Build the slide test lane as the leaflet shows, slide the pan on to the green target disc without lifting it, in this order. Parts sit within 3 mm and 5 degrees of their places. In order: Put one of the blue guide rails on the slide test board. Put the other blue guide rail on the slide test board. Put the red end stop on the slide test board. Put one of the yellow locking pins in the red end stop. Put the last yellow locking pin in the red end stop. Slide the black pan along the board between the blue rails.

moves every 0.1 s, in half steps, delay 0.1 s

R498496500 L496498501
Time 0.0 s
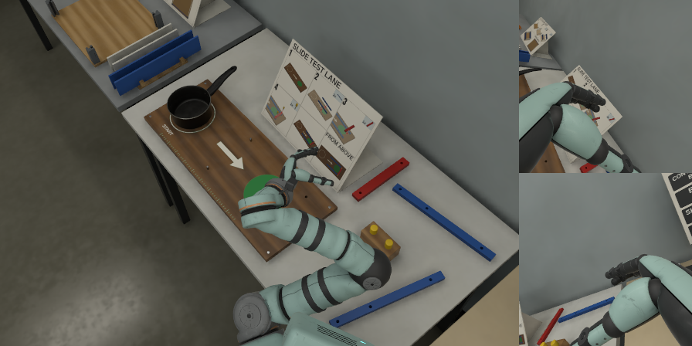C556 R593786320460524589591498541081t513490603i518589604m503590605e593837228 L515744418592531525529492405080t513510603i518411604m503411605e537770367

R496488499e496482484 L494490500
R491472498500500498500e485446456 L491474496501500498500e496488501
R491454496501500498500e474418445 L488456495e494474501
R491444496e471408450 L488446495e492470502
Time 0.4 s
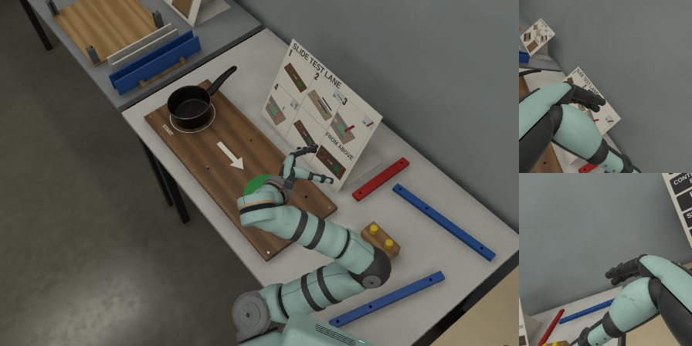C556 R593780319460524589591497542081t513490603i518589604m503590605e590825221 L514738417592530525529492405080t513510603i518411604m503411605e536765366

R493444498e473408459 L493444498e493472504
R500452502e476420471 L499452502e493476506
R505458503e478428477 L503460505e495480505
R505466503e478434479 L506466507e498486507
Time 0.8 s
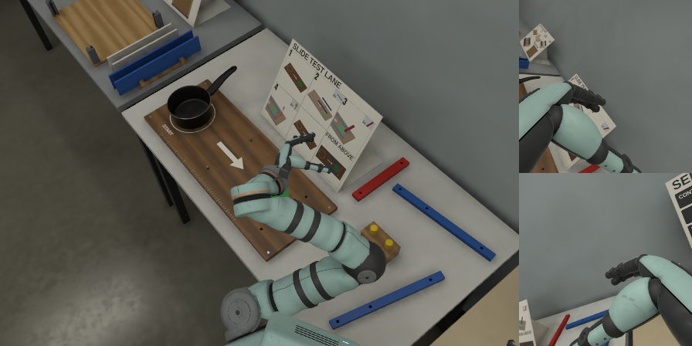C556 R592769319460524589591497542081t513490603i518589604m503590605e584806213 L513728417592530525529492405080t513510603i518411604m503411605e533758366

R502478501e479444481 L505476505498500500500e500494506
R500492502498500500500e486464485 L503492503
R500500502e495484495
R500500502e500500502 L500500502500500502500
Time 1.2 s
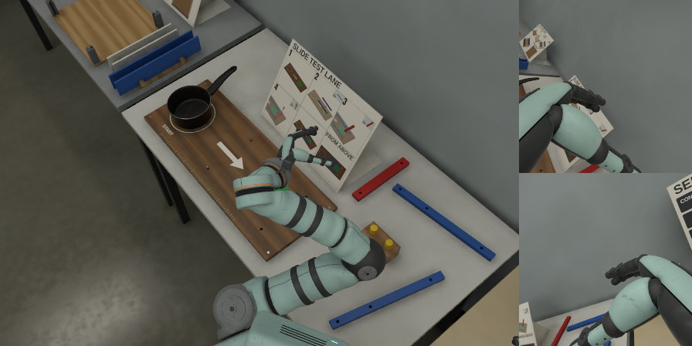C556 R593767319460524588591498542081t513490603i518589604m503590605e581798210 L515725418592530525529491405080t513510603i518411604m503411605e533757367

hold
hold
B500501500
B499507504
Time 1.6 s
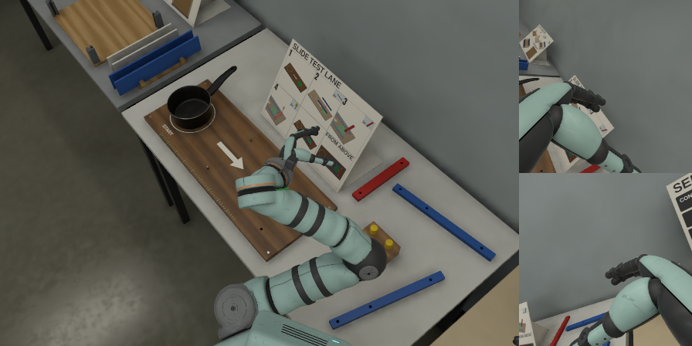C556 R594767320460524588591498542081t513490603i518589604m503590605e581798210 L515725418592531525529492405080t513510603i518411604m503411605e533757367

B497520510
B496533516
B494544522
B492553527
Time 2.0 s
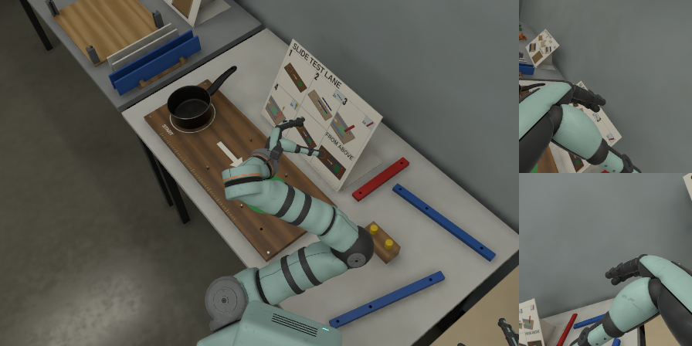C556 R585767336456524586589498546081t513490603i518589604m503590605e577797227 L502725431590531530534492406080t513510603i518411604m503411605e522757382

B492558529
B492558530
B492556528
B493550525
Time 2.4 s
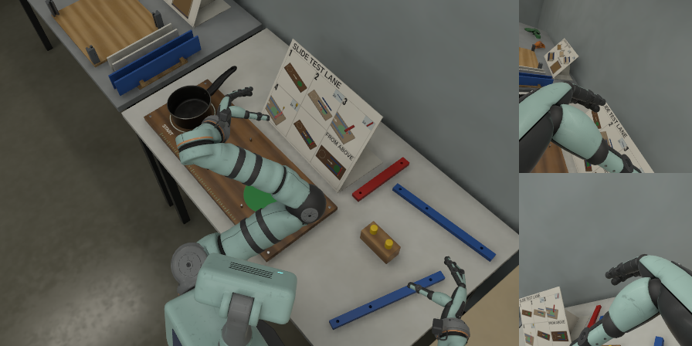C556 R567767365449524583585498553081t513490603i518589604m503590605e570798250 L477726453588531537541492409080t513510603i518411604m503411605e505757401

B494540521
L502494493 B496529515
B498515507
B501508505
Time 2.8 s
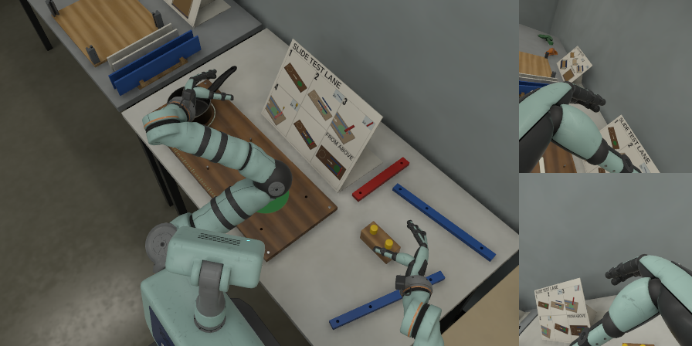C556 R552766385445525579582497558081t513490603i518589604m503590605e561798273 L457726467586531541546491411080t513510603i518411604m503411605e486757419

B503513513
B506526524
B509539535
R479494524498500499500 B510549544
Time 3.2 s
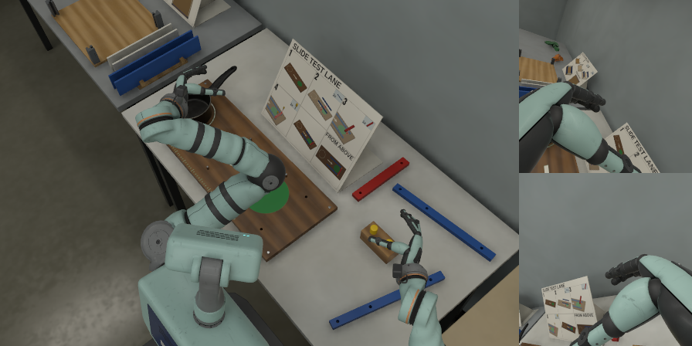C556 R547767400439523576577498563081t513490603i518589604m503590605e561798293 L446724475582531548552493415080t513510603i518411604m503411605e475757433

B511555550
R495494497 B512558552
B511557552
B510553548
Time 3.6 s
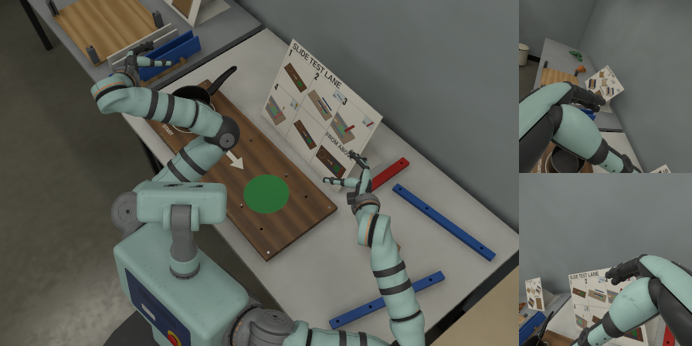C556 R524767437429524566568498573081t513490603i518589604m503590605e556798324 L414726498575531558563492423080t513510603i518411604m503411605e455757454

B509545541
B508535532
B505523521
B502510509
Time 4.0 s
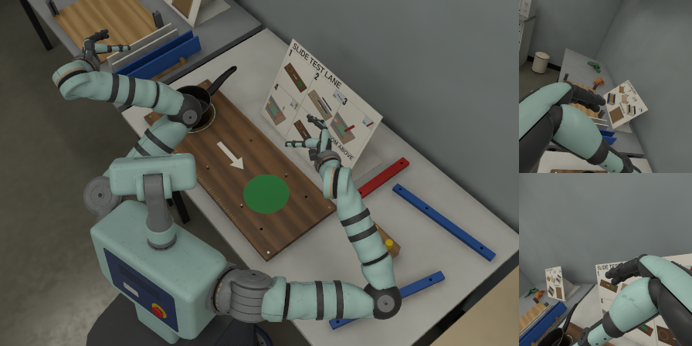C556 R502767464422525557559498581081t513490603i518589604m503590605e546798361 L385726512568531567572491431080t513510603i518411604m503411605e428757475

hold
hold
hold
hold
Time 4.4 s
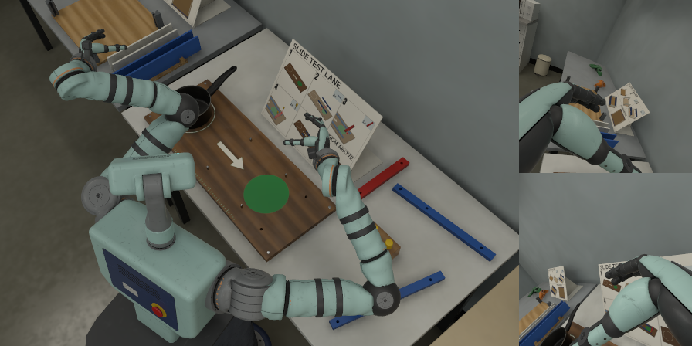C556 R503767463421524557558498581081t513490603i518589604m503590605e546798362 L386725509567531567572492431080t513510603i518411604m503411605e427757475

hold
hold
hold
hold
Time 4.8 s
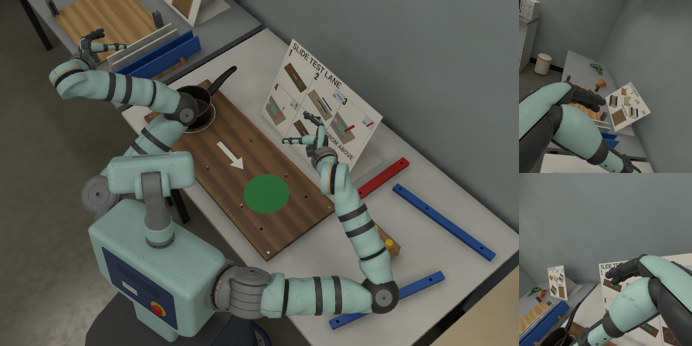C556 R502767464422524557558498581081t513490603i518589604m503590605e546798362 L385725511567531567572492431080t513510603i518411604m503411605e427757475

hold
hold
hold
Ri501500500m501500500
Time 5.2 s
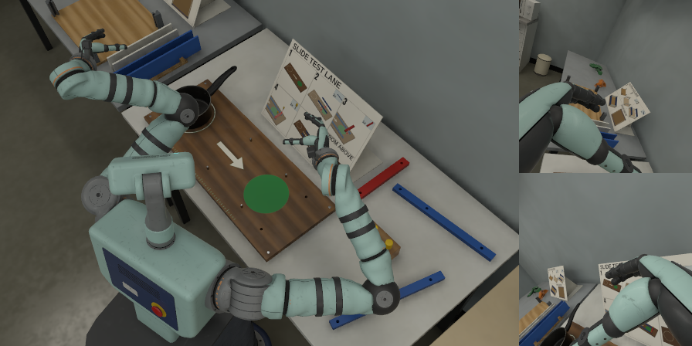C556 R503767464422524557559498581081t513490603i518589604m503590605e546798362 L386725511567531567572492431080t513510603i518411604m503411605e427757475

Ri502500500
Rm502500500
hold
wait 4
R500498498499502504500
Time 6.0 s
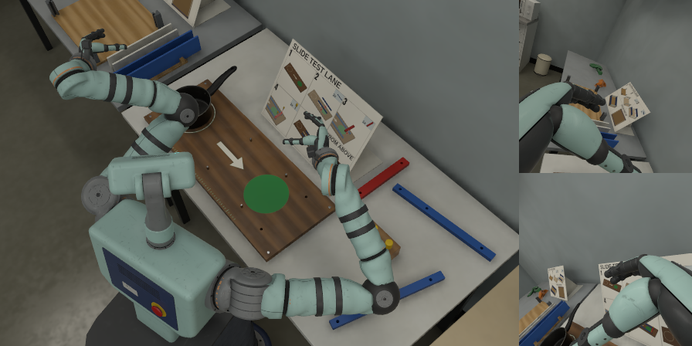C556 R503767464422524557559498581081t513490603i520589604m506590605e546798362 L386725510567531567572492431080t513510603i518411604m503411605e427757475

R508502498495504514500
R517508496488508528500
R529516493484514541500
R541524490479518557500
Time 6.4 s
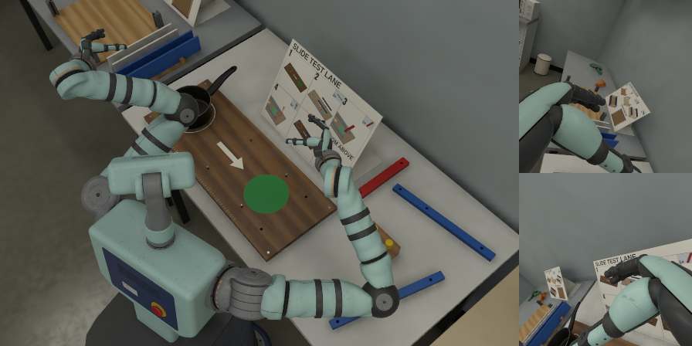C556 R507769463422512561562517577081t513490603i520589604m506590605e545800359 L386725511567531567572492431080t513510603i518411604m503411605e427757475

R554532486474522570500e492538475
R565540482469528582500e490542469
R574550475466536593500e488540460
R580562466466542601500
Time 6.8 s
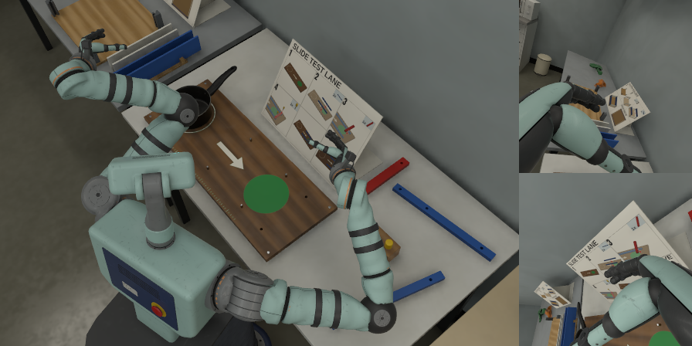C556 R522777459439483577549568554081t513490603i520589604m506590605e543809351 L386725510567531567572492431080t513510603i518411604m503411605e427757475

R588570455466548610500
R589580443463554615500
R587590429464560618500
R582594416466566620500e466524430
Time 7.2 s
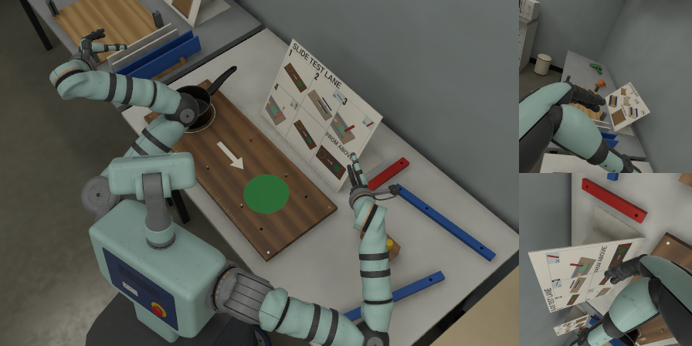C556 R544795447496476597487596523081t513490603i520589604m506590605e537818337 L386725510567531567572492431080t513510603i518411604m503411605e427757475

R575596403468570619500e463514427
R562592392469574615500e461508427
R545586384470576611500e462500431
R532576381472578604500e461492434
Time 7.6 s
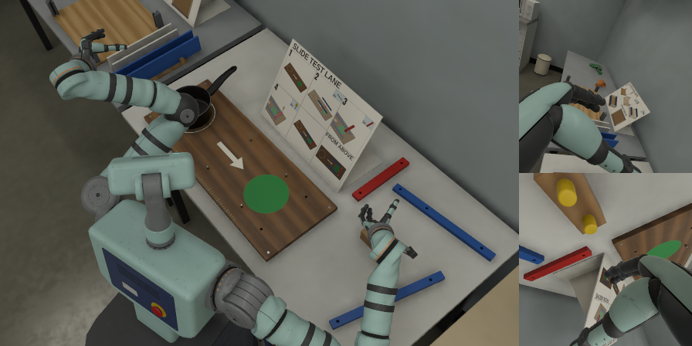C556 R560818423552522583426559531081t513490603i520589604m506590605e528820320 L386725510567531567572492431080t513510603i518411604m503411605e427757475

R522564383476578595500e462484439
R511552388478574586500e463480443
R501540397480570577500e465480451
R496528410484564566500e468476456
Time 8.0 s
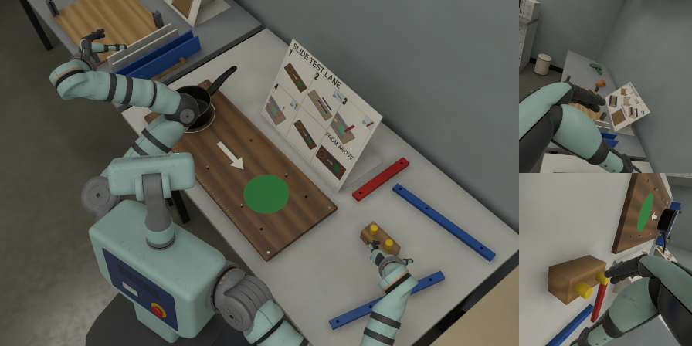C556 R563832397556571543429515568081t513490603i520589604m506590605e519817307 L386725510567531567572492431080t513510603i518411604m503411605e427757476

R495518423487558555500e475474465
R492510436488548544500e479480472
R492504452490536533500e484482479
R494502467493526522500e491486488
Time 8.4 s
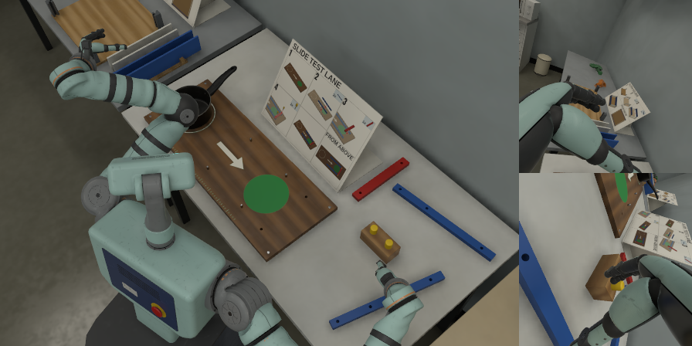C556 R562836382538590518456501590081t513490603i520589604m506590605e513813300 L386725510567531567572492431080t513510603i518411604m503411605e427757476

R496500483497514511500
R497498495
hold
R496496501500500500500
hold
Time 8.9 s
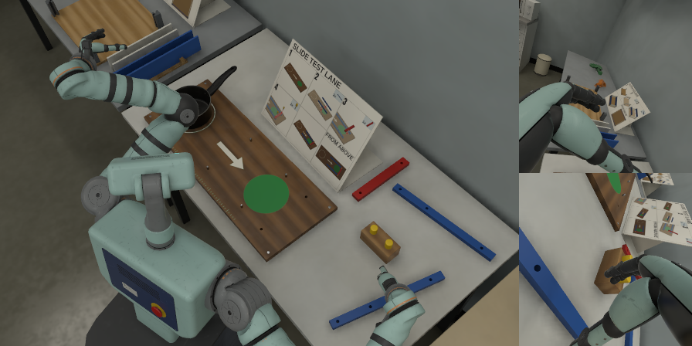C556 R561837380534593515462500592081t513490603i520589604m506590605e512812299 L386725510567531567572492431080t513510603i518411604m503411605e427757476

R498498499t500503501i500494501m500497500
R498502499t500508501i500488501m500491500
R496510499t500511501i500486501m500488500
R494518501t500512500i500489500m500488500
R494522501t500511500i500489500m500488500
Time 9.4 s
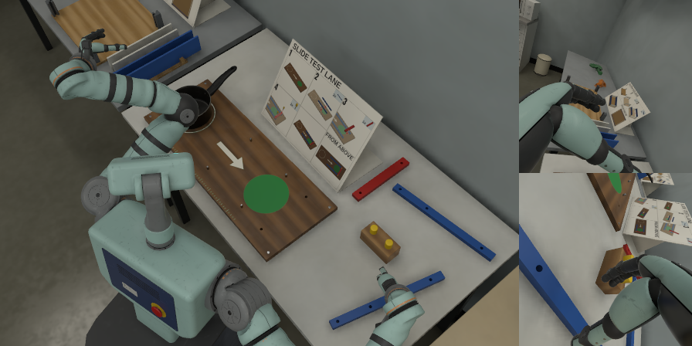C556 R561839380534593515462500592066t513499605i520576606m506579605e511814299 L386725510567531567572492431080t513510603i518411604m503411605e427757476

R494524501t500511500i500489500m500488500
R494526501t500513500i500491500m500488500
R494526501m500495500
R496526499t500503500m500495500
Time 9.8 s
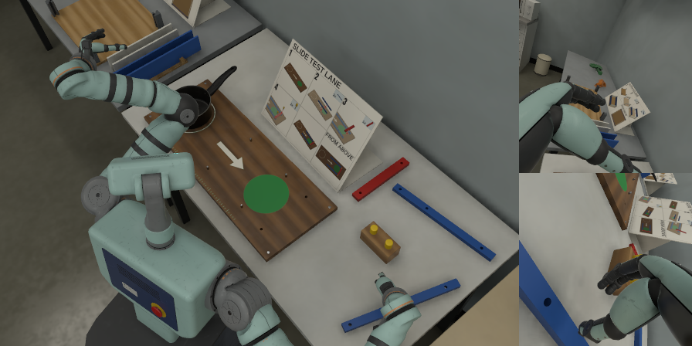C556 R560846380534593515462500592038t513513605i520563606m505565605e510816299 L386725510567531567572492431080t513510603i518411604m503411605e427757476

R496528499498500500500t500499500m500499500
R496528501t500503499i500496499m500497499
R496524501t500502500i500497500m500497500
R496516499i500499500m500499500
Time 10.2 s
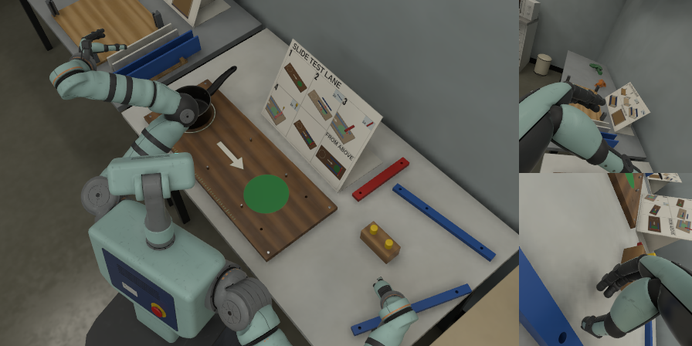C556 R560853381534593514462500592032t513516604i520560605m505562605e509819300 L386725510567531567572492431080t513510603i518411604m503411605e427757476

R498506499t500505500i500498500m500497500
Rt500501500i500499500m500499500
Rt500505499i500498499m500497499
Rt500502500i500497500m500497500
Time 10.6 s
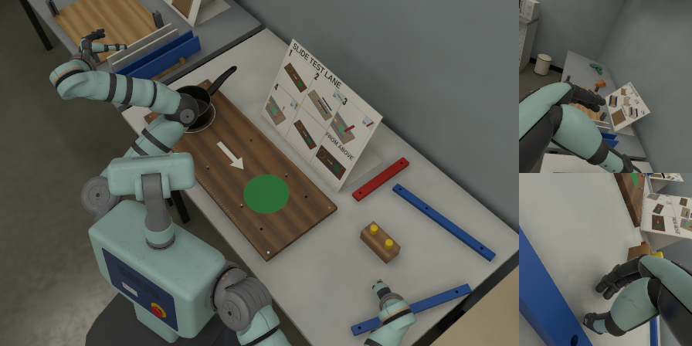C556 R560854380534593514462500592027t513519604i520558605m505559605e509819300 L386725510567531567572492431080t513510603i518411604m503411605e427757476

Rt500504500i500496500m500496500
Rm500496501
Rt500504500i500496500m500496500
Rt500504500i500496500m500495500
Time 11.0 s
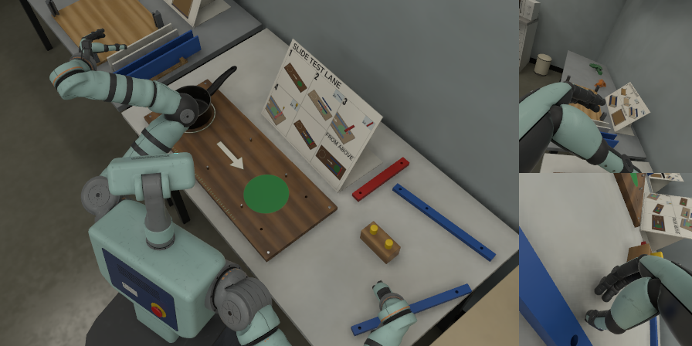C556 R560854380534593514462500592018t513523604i520554605m505554605e509819300 L386725510567531567572492431080t513510603i518411604m503411605e427757476

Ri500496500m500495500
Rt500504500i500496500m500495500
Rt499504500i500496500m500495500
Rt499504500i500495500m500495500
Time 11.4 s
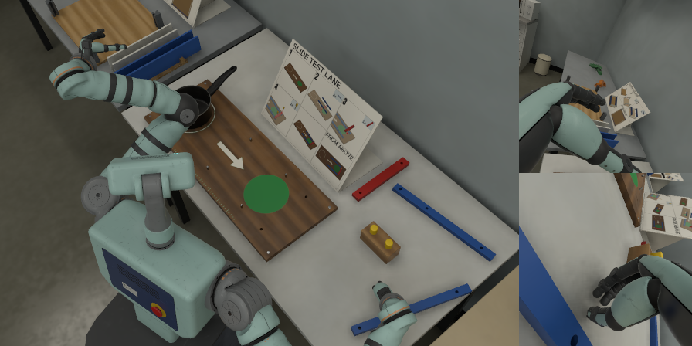C556 R560854380534593514462500592008t513528604i520549605m505548605e509819300 L386725510567531567572492431080t513510603i518411604m503411605e427757476

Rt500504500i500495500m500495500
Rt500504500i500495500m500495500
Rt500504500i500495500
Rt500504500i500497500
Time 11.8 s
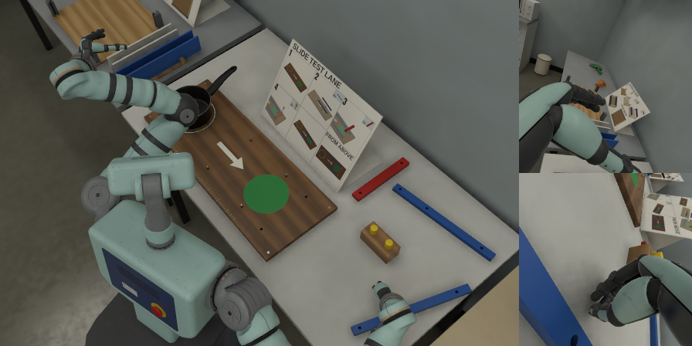C556 R560854380534593514462500592000t513532604i520544606m505543605e509819300 L386725510567531567572492431080t513510603i518411604m503411605e427757476

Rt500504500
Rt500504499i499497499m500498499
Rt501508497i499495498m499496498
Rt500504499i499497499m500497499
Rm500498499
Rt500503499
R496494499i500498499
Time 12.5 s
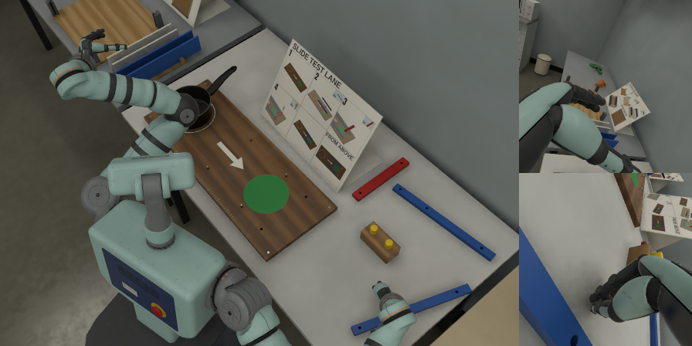C556 R560854380534593514462500592000t513535605i520542605m506542605e509819300 L386725510567531567572492431080t513510603i518411604m503411605e427757476

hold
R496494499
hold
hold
